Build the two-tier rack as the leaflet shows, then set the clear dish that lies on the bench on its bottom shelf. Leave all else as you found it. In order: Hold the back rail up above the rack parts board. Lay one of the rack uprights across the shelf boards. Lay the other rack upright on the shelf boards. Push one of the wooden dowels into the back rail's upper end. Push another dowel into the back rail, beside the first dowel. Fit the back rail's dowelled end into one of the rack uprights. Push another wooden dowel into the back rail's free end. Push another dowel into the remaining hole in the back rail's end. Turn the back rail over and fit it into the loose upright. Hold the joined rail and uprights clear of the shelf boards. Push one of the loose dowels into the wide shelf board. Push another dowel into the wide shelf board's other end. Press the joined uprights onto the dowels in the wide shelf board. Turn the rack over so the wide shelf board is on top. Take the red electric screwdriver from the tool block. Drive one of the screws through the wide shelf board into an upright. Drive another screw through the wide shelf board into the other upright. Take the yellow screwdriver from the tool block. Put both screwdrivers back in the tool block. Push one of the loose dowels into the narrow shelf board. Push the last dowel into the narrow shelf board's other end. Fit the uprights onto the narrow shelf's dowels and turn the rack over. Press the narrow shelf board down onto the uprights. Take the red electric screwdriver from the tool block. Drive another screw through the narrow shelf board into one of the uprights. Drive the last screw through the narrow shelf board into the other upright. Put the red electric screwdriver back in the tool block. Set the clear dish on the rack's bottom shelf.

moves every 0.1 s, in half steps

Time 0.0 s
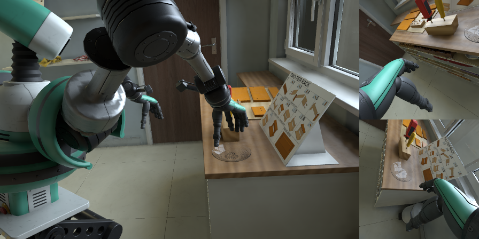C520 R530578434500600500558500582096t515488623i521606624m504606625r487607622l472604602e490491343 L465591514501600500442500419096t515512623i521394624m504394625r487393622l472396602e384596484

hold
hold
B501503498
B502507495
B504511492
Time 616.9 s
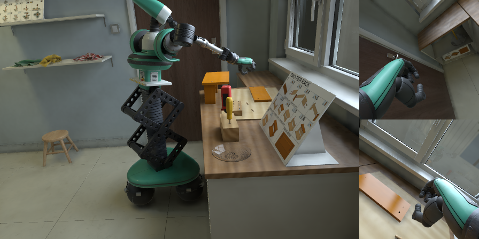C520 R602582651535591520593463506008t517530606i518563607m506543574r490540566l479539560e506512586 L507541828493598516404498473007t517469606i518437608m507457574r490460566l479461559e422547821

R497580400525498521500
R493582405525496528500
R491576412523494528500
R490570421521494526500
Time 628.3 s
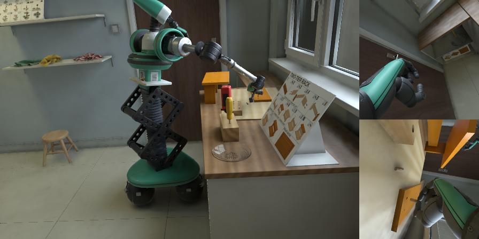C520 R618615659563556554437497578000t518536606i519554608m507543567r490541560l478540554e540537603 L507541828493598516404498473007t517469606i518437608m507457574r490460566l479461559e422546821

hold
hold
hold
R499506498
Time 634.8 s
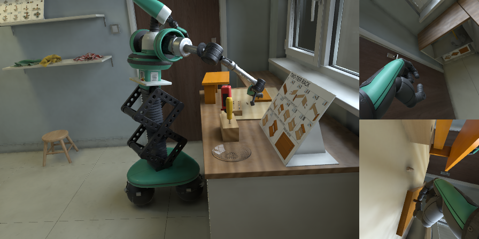C520 R618620660564554555435500576001t518534606i519555608m507545562r490544555l478542550e542540605 L507541828493598516404498473007t517469606i518437608m507457574r490460566l479461559e422546821

R500498500t500495500i499508499m500499504r500498503l500500502
Rt500497500m500499506r500499503l500499503
R499498498t500499501m500500506r500498506l501498506
R493494495m500500506r500499503l500499503
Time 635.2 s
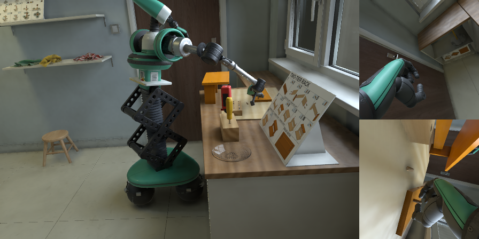C520 R618620660564554555435500576008t518531606i518563607m507544568r490542559l478541554e541540605 L507541828493598516404498473007t517469606i518437608m507457574r490460566l479461559e422546821

R491490492m500500505l501498503
R486484488m500499504r500498503l501498503
R486478488
R486476488r500499503l500500502
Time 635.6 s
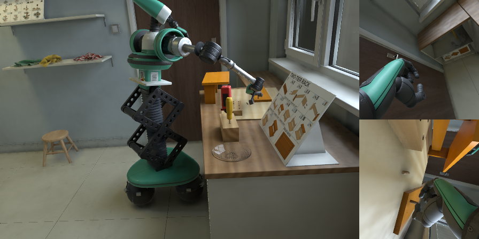C520 R616617658564554554435500576007t518531607i518563607m507543573r490539563l479538558e538537602 L507541828493598516404498473007t517469606i518437608m507457574r490460566l479461559e422546821

R490480490r500500502
R495488494l500501501
R499496498r500501501
hold
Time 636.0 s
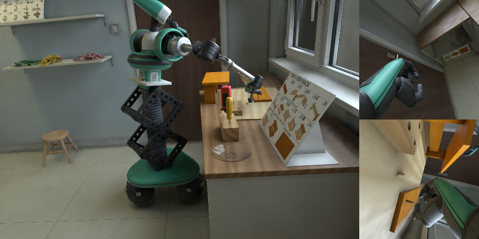C520 R614614657564554555435500576007t518531607i518563607m507543574r490540566l479539559e536536600 L507541828493598516404498473007t517469606i518437608m507457574r490460566l479461559e422546821

hold
R496498498504510512500i499500500
R493496495510522522500
R489494493514532530500
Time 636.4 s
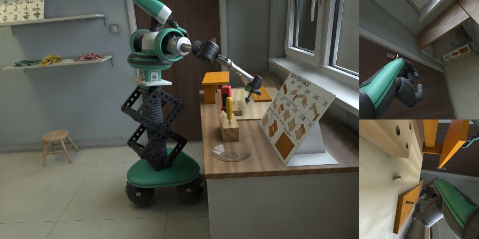C520 R613614656563559551444490582007t518531607i518563607m507543574r490540566l479539560e535536599 L507541828493598516404498473007t517469606i518437608m507457574r490460566l479461559e422546821

R489492493516536536500
R489492493519538539500
R488492492520540541500
R488494492518542542500
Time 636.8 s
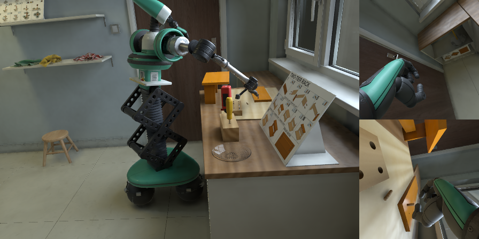C520 R611613654558570541476466591007t518531607i518563607m507543574r490540566l479539560e530534595 L507541828493598516404498473007t517469606i518437608m507457574r490460566l479461559e422546821

R488496492518542542500
R487498490520542541500
R487500490520542541500
R488502492518542542500
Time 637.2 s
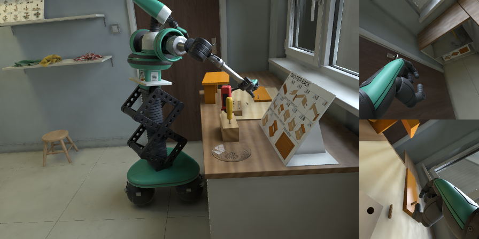C520 R608613652546581536518452586007t518531607i518563607m507543574r490540566l479539560e525531592 L507541828493598516404498473007t517469606i518437608m507457574r490460566l479461559e422546821

R488502492518542542500e476496486
R488504489520542541500e477496485
R487508490520542541500e478494489
R490506490520542541500e487494493
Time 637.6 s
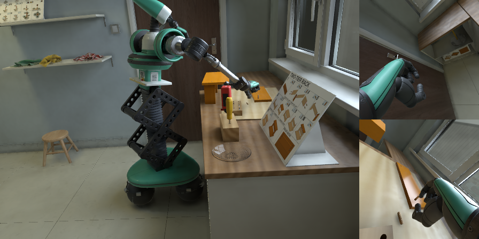C520 R605615650531588536557452567007t518531607i518563607m507543574r490540566l479539560e521530589 L507541828493598516404498473007t517469606i518437608m507457574r490460566l479461559e422546821

R487512490518542542500e488496494
R488512489518540542500e488496494
R487516490517540540500
R488516489517540537500
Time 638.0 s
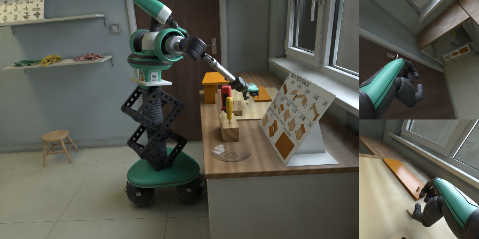C520 R601618648515590541586467539007t518531607i518563607m507543574r490540566l479539560e518529588 L507541828493598516404498473007t517469606i518437608m507457574r490460566l479461559e422546821

R488514492516536536500
R489514493515532534500
R491514492514530530500
R492512493511526527500
